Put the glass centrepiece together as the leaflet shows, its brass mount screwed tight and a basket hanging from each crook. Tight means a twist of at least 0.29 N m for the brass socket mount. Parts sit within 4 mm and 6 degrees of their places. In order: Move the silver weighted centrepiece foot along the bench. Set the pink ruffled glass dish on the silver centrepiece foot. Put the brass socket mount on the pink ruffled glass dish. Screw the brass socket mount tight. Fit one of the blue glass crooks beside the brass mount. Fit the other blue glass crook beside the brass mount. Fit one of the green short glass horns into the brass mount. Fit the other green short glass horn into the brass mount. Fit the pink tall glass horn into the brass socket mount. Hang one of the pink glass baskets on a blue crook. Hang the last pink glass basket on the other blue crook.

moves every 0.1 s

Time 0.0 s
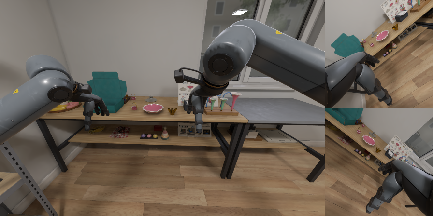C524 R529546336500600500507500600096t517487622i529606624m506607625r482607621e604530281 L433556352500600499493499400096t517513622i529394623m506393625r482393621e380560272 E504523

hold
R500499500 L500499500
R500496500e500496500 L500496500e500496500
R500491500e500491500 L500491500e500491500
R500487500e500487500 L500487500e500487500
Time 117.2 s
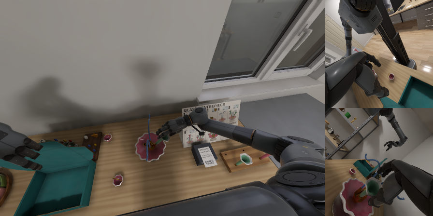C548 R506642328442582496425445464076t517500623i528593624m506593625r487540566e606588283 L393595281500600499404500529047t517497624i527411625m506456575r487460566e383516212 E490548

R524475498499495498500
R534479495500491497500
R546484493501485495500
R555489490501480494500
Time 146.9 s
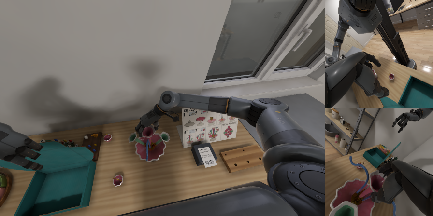C548 R482633328490599495407489465057t517514623i527589624m506585624r486543556e587573310 L393596281500600499404500529047t517497624i527411625m506456575r487460566e383517212 E490548

hold
Rt502513500i500492501m500491499
R500499500t500504500i500497500m500497500
R500498501t500499500i500501500m500501500
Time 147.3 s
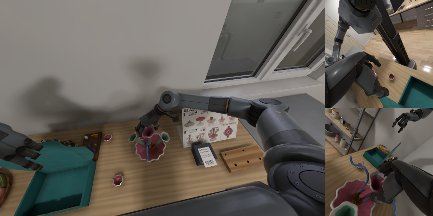C548 R482633328490599495407489465059t517512623i528590624m506586625r486543556e587573310 L393596281500600499404500529047t517497624i527411625m506456575r487460566e383517212 E490548

Ri500501500m500501500
R500498500t500499500i500501500m500502500
Rt500499500i500502500m500502500
Rt500493500i500505500m500506500r500499502
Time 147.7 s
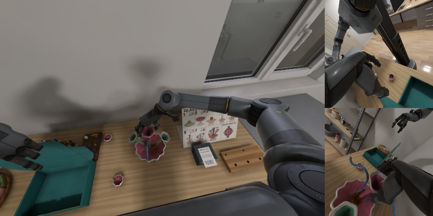C548 R482632328490599495407489465064t517510623i528593624m506588625r486543556e587573310 L393596281500600499404500529047t517497624i527411625m506456575r487460566e383517212 E490548

R500499500t500485500i501511500m500512500r500499505
Rt501482500i501513499m500519499r500499505
Rt500486500i501507500m500510500r500499505
Rt500494500i500500501m500503500r500499505
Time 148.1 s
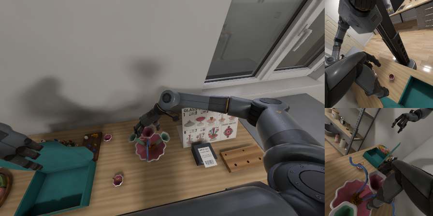C548 R482632328490599495407489465096t517492623i529605624m506605624r487542562e587573310 L393596281500600499404500529047t517497624i527411625m506456575r487460566e383517212 E490548

Ri500496501r500499505
Rm500498500
hold
hold
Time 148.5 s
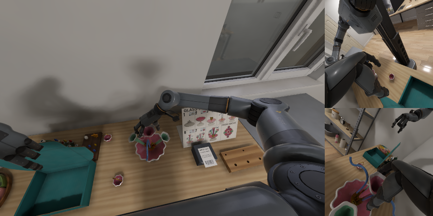C548 R482632328490599495407489465092t517491623i528597626m506602625r487541566e587573310 L393596281500600499404500529047t517497624i527411625m506456575r487460566e383517212 E490548

hold
hold
hold
hold
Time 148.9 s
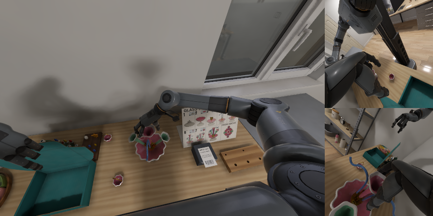C548 R482632328490599495407489465092t517491623i528597626m506602625r487541566e587573310 L393596281500600499404500529047t517497624i527411625m506456575r487460566e383517212 E490548

R500490500
R500478499
R501468499
R501462499499499500500
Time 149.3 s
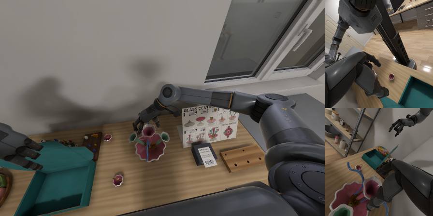C548 R482622328490599495407489465092t517491623i528597626m506602625r487541566e588569311 L393596281500600499404500529047t517497624i527411625m506456575r487460566e383517212 E490548

R500458500
R500460500
R500468500
R500477500
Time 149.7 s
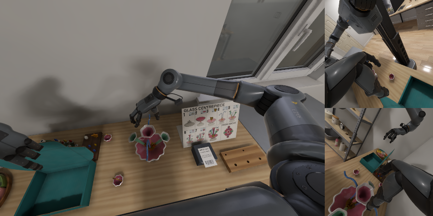C548 R482606328490599495407489464092t517491623i528597626m506602625r487541566e589562312 L393596281500600499404500529047t517497624i527411625m506456575r487460566e383517212 E490548

R500487500
hold
hold
hold
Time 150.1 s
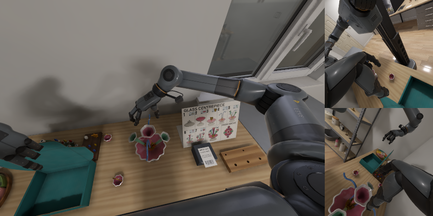C548 R482604328490599494407489464092t517491623i528597626m506602625r487541566e589560313 L393596281500600499404500529047t517497624i527411625m506456575r487460566e383517212 E490548

hold
B500500501
B500500506
B500500516
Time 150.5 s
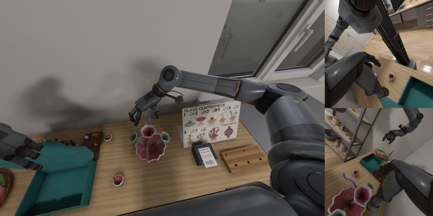C548 R482604328490599494407489464092t517491623i528597626m506602625r487541566e589560312 L393596281500600499404500529047t517497624i527411625m506456575r487460566e383517213 E490548

R500500500 B500500527
L499500499 B500500537
R498500499 L498500498 B500500545
B500500553
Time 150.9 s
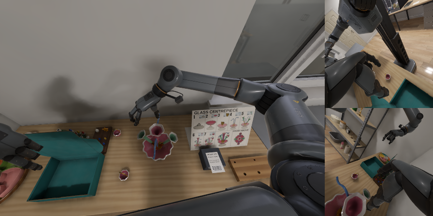C548 R482604328490599494407489464092t517491623i528597626m506602625r487541566e590560311 L393596281500600499404500529047t517497624i527411625m506456575r487460566e383516214 E490548

B500500560
B500500566
L500500499 B500500572
R499499500 B500500576
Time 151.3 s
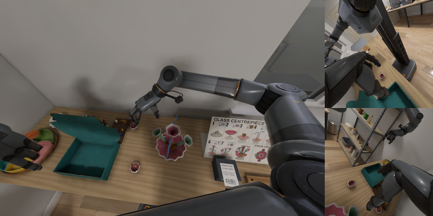C548 R482604328490599494407489464092t517491623i528597626m506602625r487541566e591560310 L392596280500600499404500529047t517497624i527411625m506456575r487460566e383516215 E490548

B500500578
R499500499 B500500580
B500500580
B500500580
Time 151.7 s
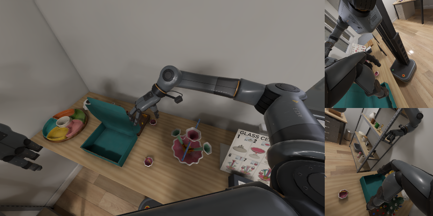C548 R482604328490599494407489464092t517491623i528597626m506602625r487541566e591560310 L393596280500600499404500529047t517497624i527411625m506456575r487460566e383516215 E490548

B500500578
B500500575
B500500569
B500500563
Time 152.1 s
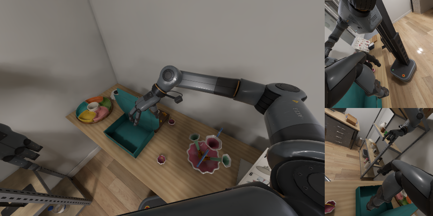C548 R482604328490599494407489464092t517491623i528597626m506602625r487541566e591560311 L393596281500600499404500529047t517497624i527411625m506456575r487460566e383516215 E490548

B500500556
R502500500 B500500550
B500500541
L501500501 B500500531
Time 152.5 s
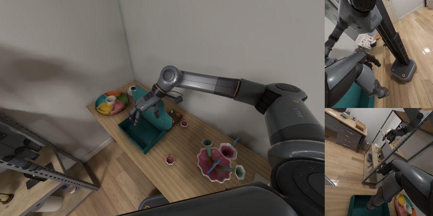C548 R482604328490599494407489464092t517491623i528597626m506602625r487541566e590560312 L393596281500600499404500529047t517497624i527411625m506456575r487460566e383516213 E490548

B500500522
R502500501 B500500513
L502499501
hold
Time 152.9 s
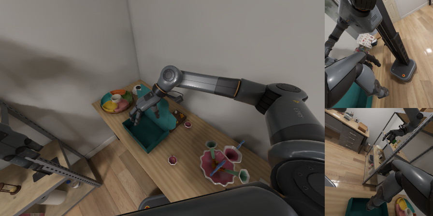C548 R482604328490599494407489464092t517491623i528597626m506602625r487541566e589560313 L393596281500600499404500529047t517497624i527411625m506456575r487460566e383517212 E490548

hold
L500500500
hold
hold
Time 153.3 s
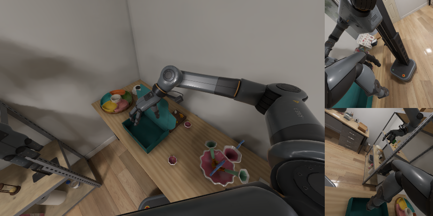C548 R482604328490599494407489464092t517491623i528597626m506602625r487541566e589560313 L393596281500600499404500529047t517497624i527411625m506456575r487460566e383517212 E490548

hold
hold
R502506497498494499500t500506500i500501498m500495500
R504514493496487497500t500507500i500496498
R506524490493479495500t500506500i499494499m500495500
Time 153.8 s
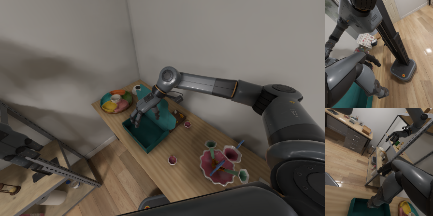C548 R483606327492599492410489458087t517494624i528597626m506600624r487541566e586562314 L393596281500600499404500529047t517497624i527411625m506456575r487460566e383517212 E490548

R508531487492473492500t500505500i500498499m500495500
R509535484492469490500i500498500m500495500
R509537483492467489500t500505500i500498500m500499500
R509537483494468488500t500510501i500494501m500497500r500500498
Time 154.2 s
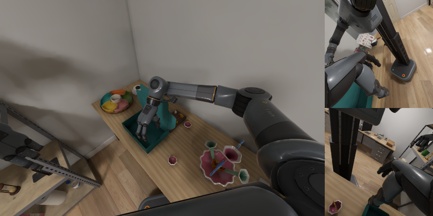C548 R488622319513597479438491422075t517501623i528592625m506594624r487541566e571568318 L393596281500600499404500529047t517497624i527411625m506456575r487460566e383517212 E490548

R510538482496468487500t499500500i500499500m500498500r500499500
R510539481497468487500i500501500m500498500r500500501
R511540481499468487500
R512541482501468487500t500498500
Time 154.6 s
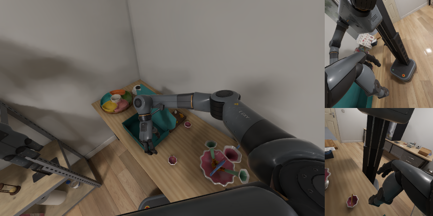C548 R493639312540591487481495402073t516502624i528591625m506592624r487540567e553573319 L393596281500600499404500529047t517497624i527411625m506456575r487460566e383517212 E490548

R513543482502467486500
R514545481504467487500
R516547482505468488500
R519549486506472490500
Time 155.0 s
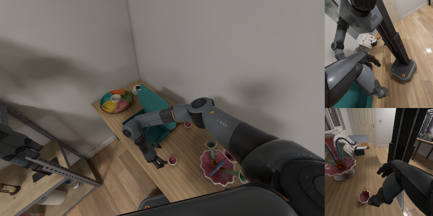C548 R500659305557581516530498405074t517501624i528592625m506592624r487541567e535579315 L393596281500600499404500529047t517497624i527411625m506456575r487460566e383517212 E490548

R520548490506476492500
R517539496504485496500
R512525502502494499500
R506512503
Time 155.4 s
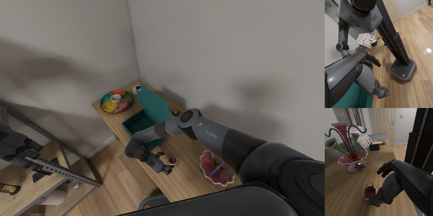C548 R507675303557574535552500415074t517501624i528592625m506592624r487541567e528586309 L393596281500600499404500529047t517497624i527411625m506456575r487460566e383517212 E490548

hold
hold
R500499500500500500500
R501501500
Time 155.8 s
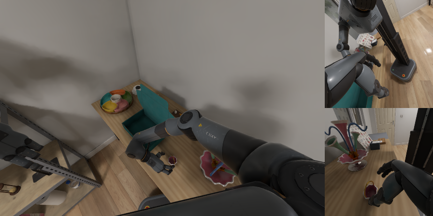C548 R507676304557574535552500415074t517501624i528592625m506592624r487541567e528587308 L393596281500600499404500529047t517497624i527411625m506456575r487460566e383517212 E490548

R504510502
R507518504
R509522505
R509523506
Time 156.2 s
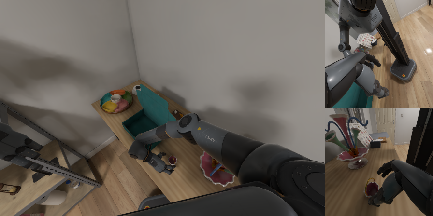C548 R510683305557574535552500414074t517501624i528592625m506592624r487541567e528590305 L393596281500600499404500529047t517497624i527411625m506456575r487460566e383517212 E490548

R510521506
R510518507
R510516507
R509513505
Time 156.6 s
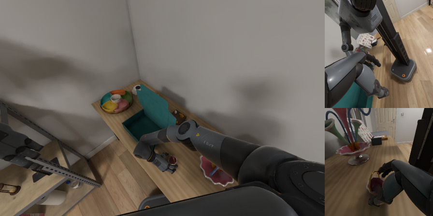C548 R515692308557574535552500414074t517501624i528592625m506592624r487541567e527595302 L393596281500600499404500529047t517497624i527411625m506456575r487460566e383517212 E490548

R506507504
hold
hold
R500500500t500502500i500498500m500497500
